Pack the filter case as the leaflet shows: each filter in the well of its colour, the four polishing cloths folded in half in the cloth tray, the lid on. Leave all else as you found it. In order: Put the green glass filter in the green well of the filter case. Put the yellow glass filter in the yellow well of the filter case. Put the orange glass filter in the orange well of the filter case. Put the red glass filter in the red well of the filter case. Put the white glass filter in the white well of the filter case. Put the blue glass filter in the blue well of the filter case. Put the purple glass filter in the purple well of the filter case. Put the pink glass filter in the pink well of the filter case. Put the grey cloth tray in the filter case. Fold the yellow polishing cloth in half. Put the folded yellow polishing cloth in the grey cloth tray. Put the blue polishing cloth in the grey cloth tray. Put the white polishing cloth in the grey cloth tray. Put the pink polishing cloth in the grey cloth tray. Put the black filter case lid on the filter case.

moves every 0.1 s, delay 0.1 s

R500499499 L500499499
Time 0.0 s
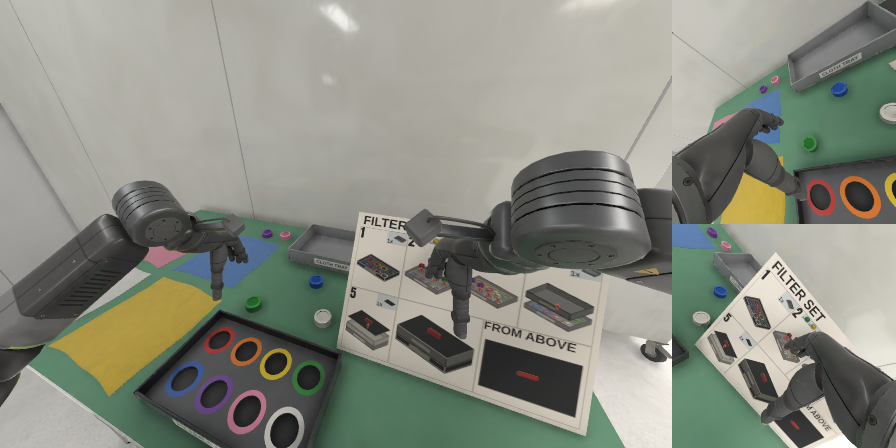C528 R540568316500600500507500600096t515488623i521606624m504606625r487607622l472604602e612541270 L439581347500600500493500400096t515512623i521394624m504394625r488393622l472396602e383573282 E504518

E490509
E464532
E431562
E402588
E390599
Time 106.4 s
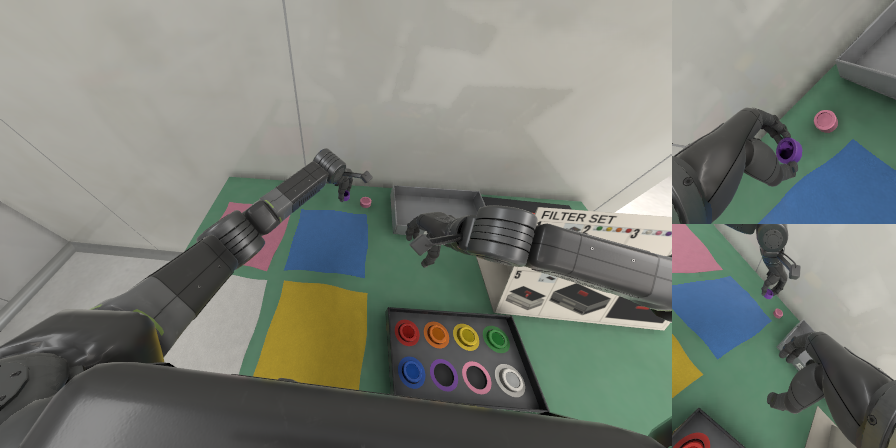C553 R545614320499600499484500599058t515510625i524584626m507583626r490540566l479539560e623570266 L503642395500600500469500405035t515479624i524429625m506428625r490458556l478458551e445594312 E506552

L475483468500504500500
L472488464499505500500
R498499501 L472489463499504500500
R498500505 L472489462499504500500
R496502513 L472490462500504500500e458505483
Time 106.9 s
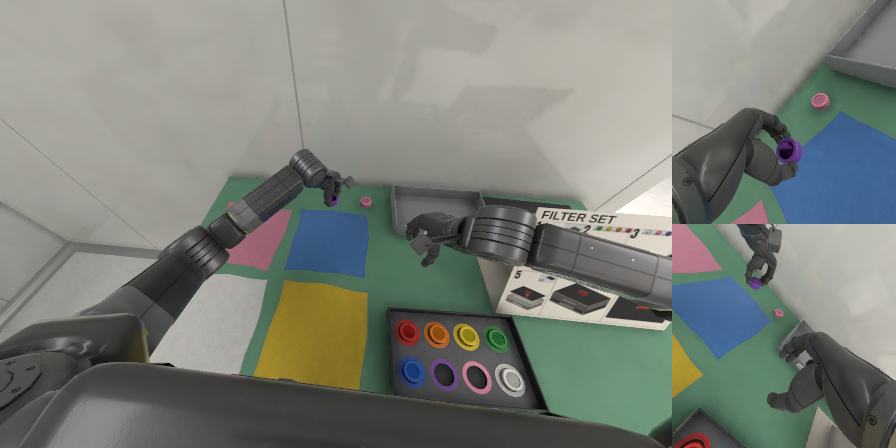C553 R545614320499600499484501599058t515510625i524584626m507583626r490540566l479539560e624571267 L492635380500600500463500407035t515479624i524429625m506428625r490458556l478458551e426600307 E506552

R493504521 L471490462499505500500
R490507530500501500500 L471490463499504500500
R488508537 L471490463499504500500
R487509541 L472490463499504500500
R487509543501501500500 L472490463499505500500
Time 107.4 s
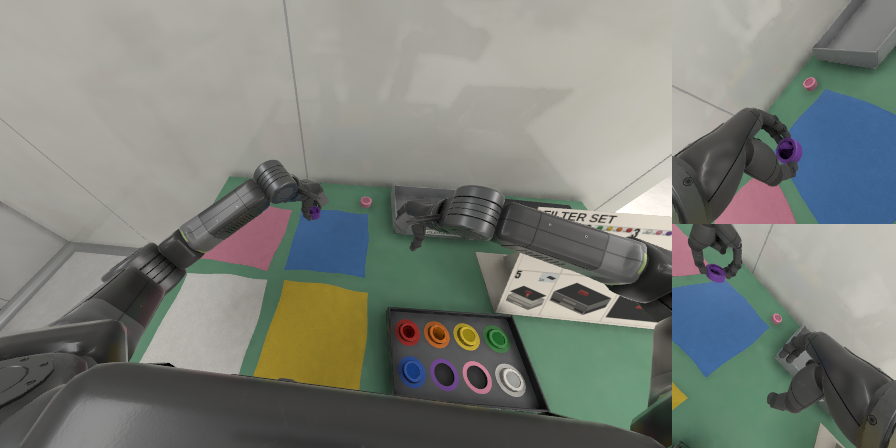C553 R542617334499600499485501599058t515510625i524584626m507583626r490540566l479539560e618573274 L478629361500600501457500410035t515479624i524429625m506428625r490458556l478458551e406601297 E506552

R487509543e477505525 L473489462500505500500
R488510543501501499500e476503525 L473490462500504500500
R488509543501501499500 L475490466499504500500
R488510543501502500500 L478492470499503500500
R487509543 L483493477500503500500
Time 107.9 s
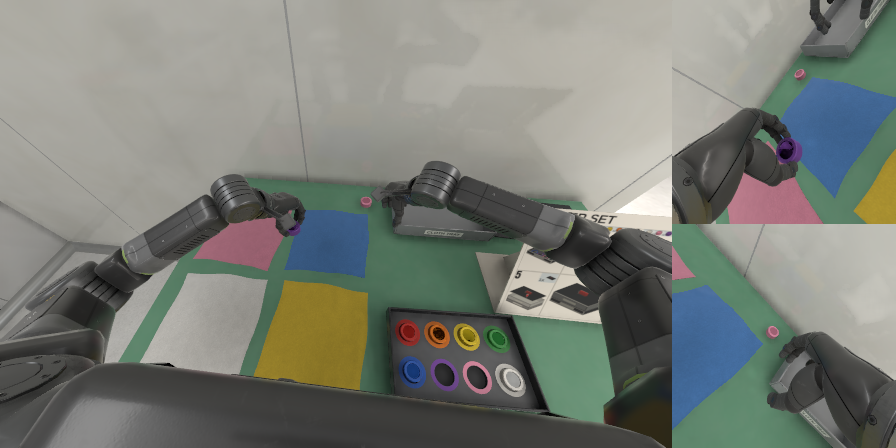C553 R536623357500600499486501599058t515510625i524584626m507583626r490540566l479539560e607576287 L465625344500600500450500413035t515479624i524429625m506428625r490458556l478458551e388597285 E506552

R488510543 L489495484
R488509544501501500500 L494497491
R488509544
R488510544501501500500e464498520 L500499499499500500500
R489513542501501500500
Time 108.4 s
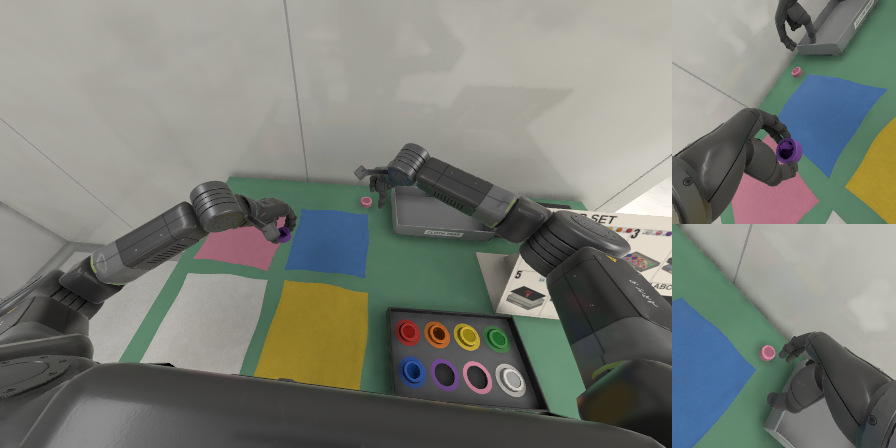C553 R529628379500600499488501599058t515510625i524584626m507583626r490540566l479539560e591578298 L461624338500600500448500414035t515479624i524429625m506428625r490458556l478458551e381593279 E506552

R491518538
R493527532501501500500
R495533523
R497533515
R500527508
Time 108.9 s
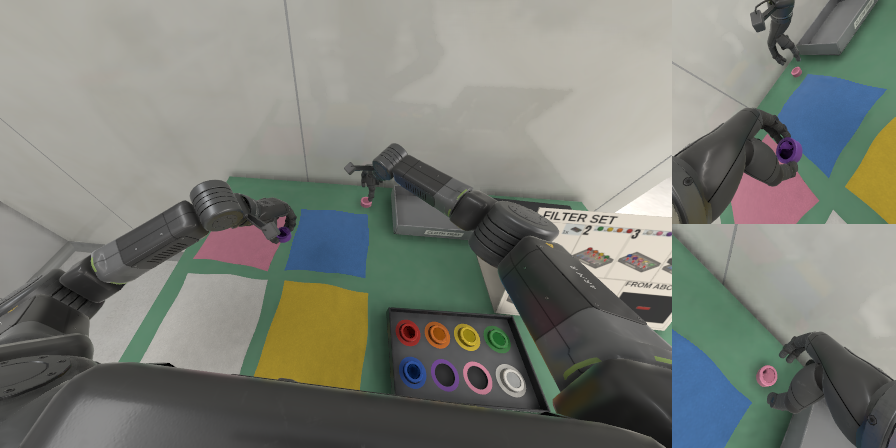C553 R525641395500600499489501599058t515510625i524584626m507583626r490540566l479539560e571580305 L461624338500600500448500414035t515479624i524429625m506428625r490458556l478458551e382593279 E506552

R501522504
R501518501
R500516500
R501514499501500500500
R501512499
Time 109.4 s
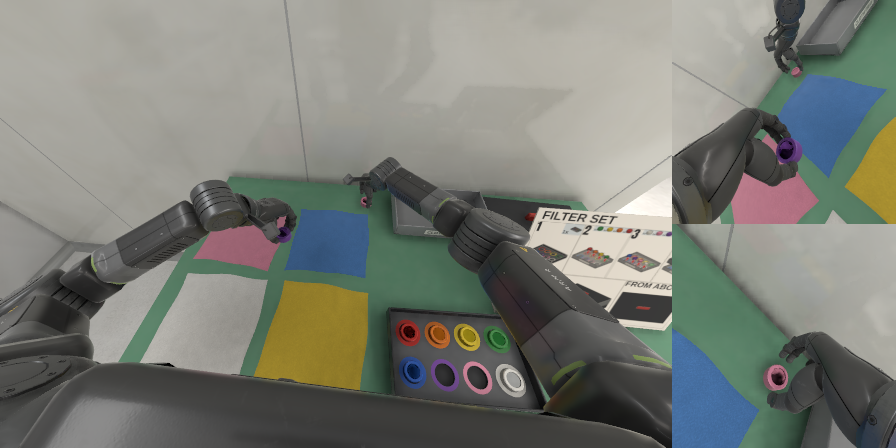C553 R525651397500600499489501599058t515510625i524584626m507583626r490540566l479539560e563584305 L461624338500600500448500414035t515479624i524429625m506428625r490458556l478458551e382593279 E506552

R501508499 Li500508499m499508497r500499499
hold
hold
hold
hold
hold
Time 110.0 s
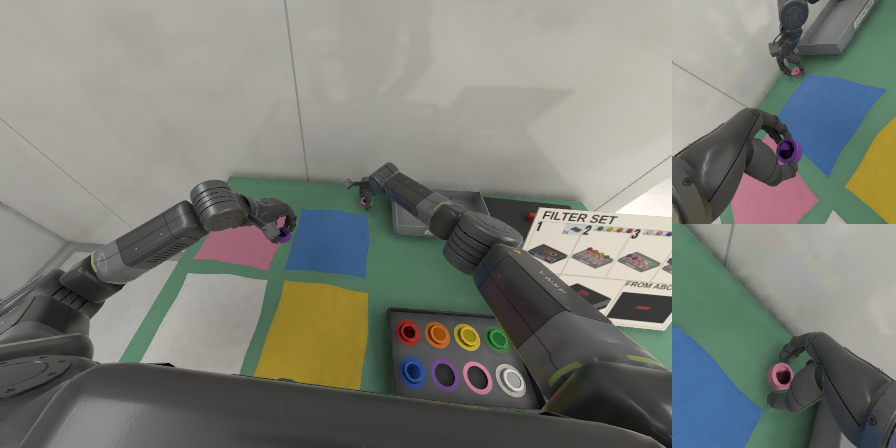C553 R525654397500600500489500599058t515510625i524584626m507583626r490540566l479539560e561586304 L461624338500600500448500414035t515479624i525429626m505429625r490457555l478458551e382593279 E506552

R502498498 L502499498
hold
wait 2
Rt500504500i500498500m500497500
Rt500507500i500495500m500494500
hold
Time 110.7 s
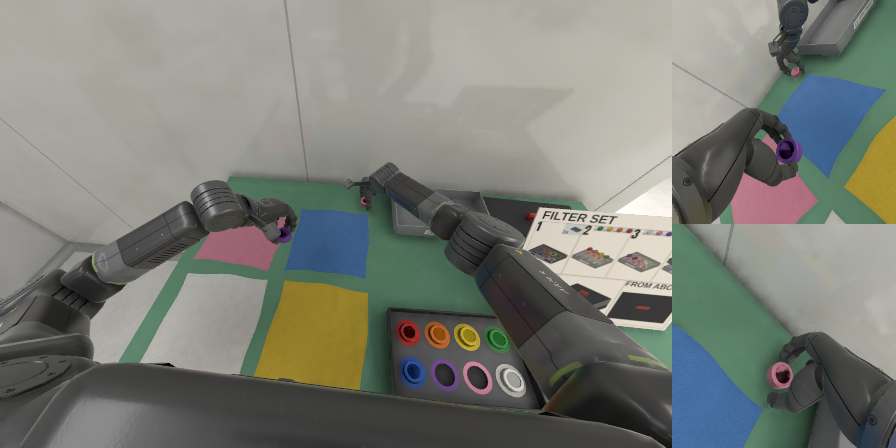C553 R525654397500600500489500599057t515511625i524583626m507583626r490540566l479539560e562586304 L461624338500600500448500414035t515479624i525429626m505429625r490457555l478458551e382593279 E506552

Rt500505500i500495500m500494500
Rt500504500i500494500m500494500
Rt500504500i500494500m500494500
Rt500504500i500494500m500494500 Li498507498m501506498
Rt500500499i500494500m500499500
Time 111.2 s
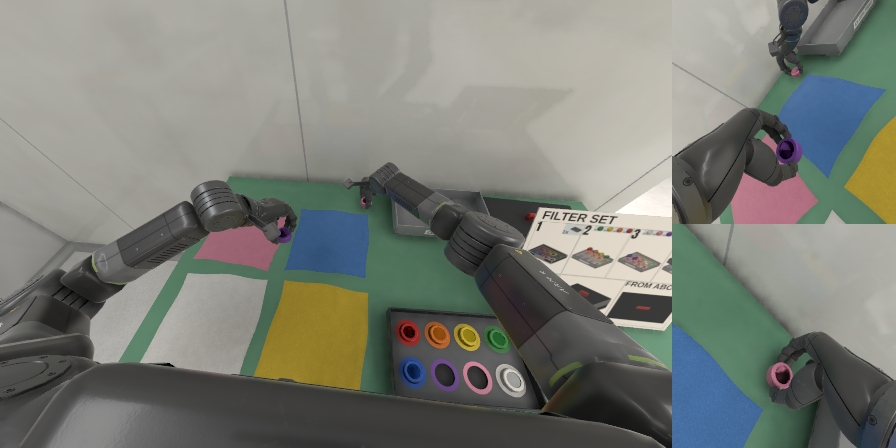C553 R525654397500600500489500599040t515519625i524574626m507573626r490540566l479539560e562586304 L461624338500600500448500414035t515479624i525429626m505429625r490457555l478458551e382593279 E506552

Ri500494499m500500499
Rt500501500i500498500m500497499
Rt500508499i499498499m500495498l500500499
Rt501514498i499496499m500493498r500500497l501500497
hold
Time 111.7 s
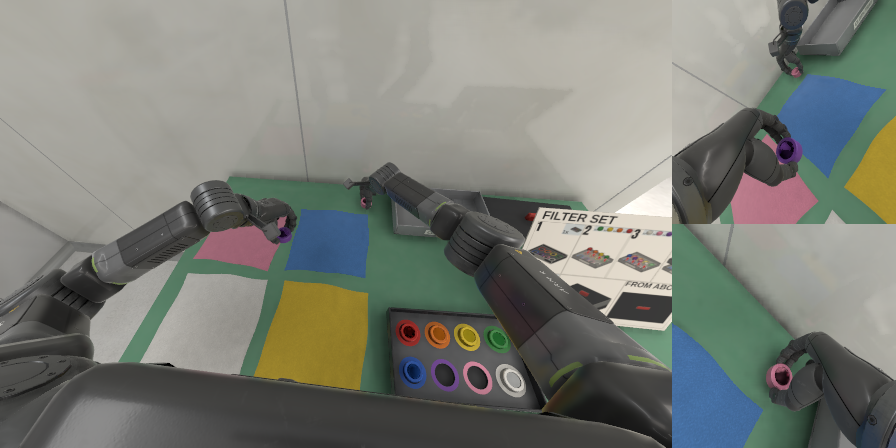C553 R525654397500600500489500599037t515518624i524569626m507571625r490540566l479539559e562586304 L461624338500600500448500414035t515479624i524429625m506429625r490457555l478458551e382593279 E506552

Ri499495499r500500497l501501497
Rr500500497l501500497
Rl500500498
Rr500500497l500500498
Rt501513498l500500498
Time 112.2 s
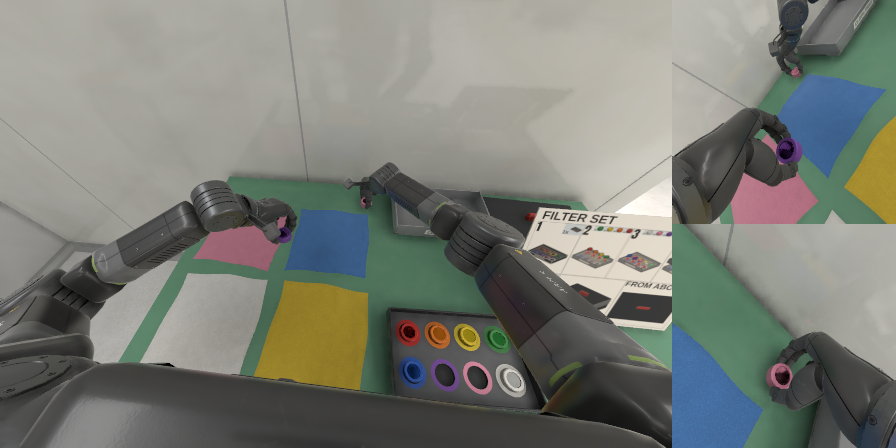C553 R525654397500600500489500599035t515520624i524569625m507571625r490540561l479539555e562586304 L461624338500600500448500414035t515479624i524429625m506429625r490457555l478458551e382593279 E506552

R501496499i499494499m499493498r500501497l500501498
R501492499l500501498
R501484499t501514497
R502476499m500493498r499501499l500501499e512489503
R502469498t500514497e515486503
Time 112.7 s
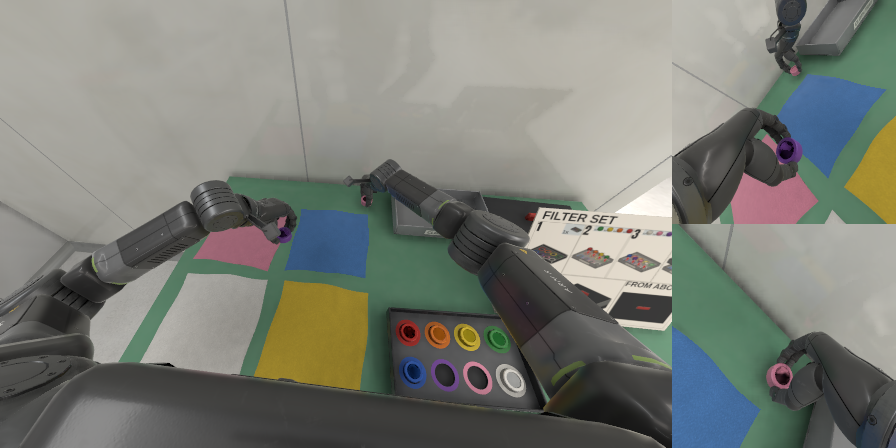C553 R525650397500600500490500599035t515520624i523569626m506571625r490541557l479540552e564585304 L461624338500600500448500414035t515479624i524429625m506429625r490457555l478458551e382593279 E506552

R502466495e518486502
R503469487500499500500t500514497i500493498m500492498r500502499l500501499
R507477475500497500500 L501499499
R510485464499495500500t501515497
R513492456499494500500
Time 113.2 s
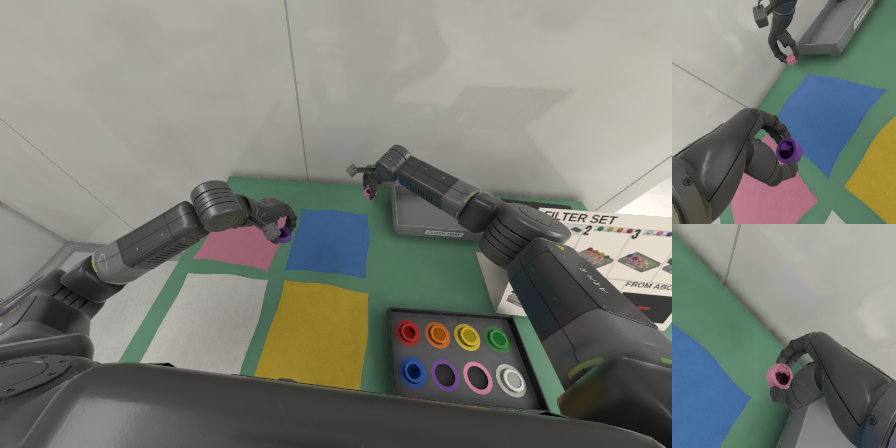C553 R527637391500600501487499599035t515520624i524569625m506571625r490543556l478542551e576580304 L461624338500600500448500414035t515479624i524429625m506429625r490457555l478458551e382593279 E506552

R513496453499493500500
R513498451500493501500e542502477
R512498452500493501500e539499476
R513499451499493500500
R512498452499494500500
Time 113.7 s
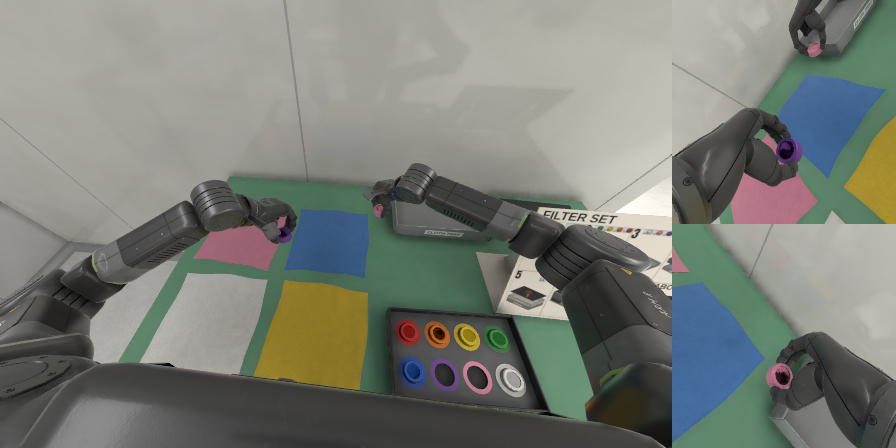C553 R533635368500600501476499597035t515520624i524569625m506571625r490543556l478542550e597581293 L461624338500600500448500414035t515479624i524429625m506429625r490457555l478458551e382593279 E506552

R512498452499494500500 L501499499
R512498453499493500500
R513498452499493500500
R513498452499493500500
R512497453500494501500e526491470
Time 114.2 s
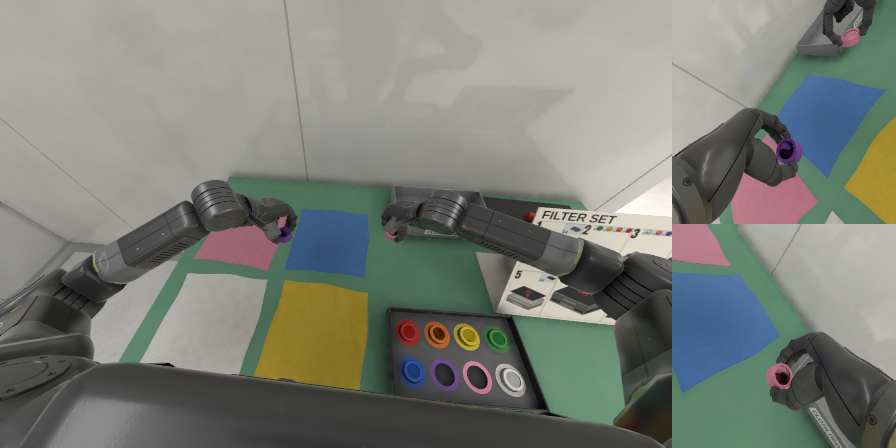C553 R539634345500600500465500594035t515520624i524569625m506571625r490543556l478542550e612581279 L461624338500600500448500414035t515479624i524429625m506429625r490457555l478458551e382593279 E506552

R511497456500494500500
R510498462499495500500
R507498471499496500500
R505499480499497500500
R502499488
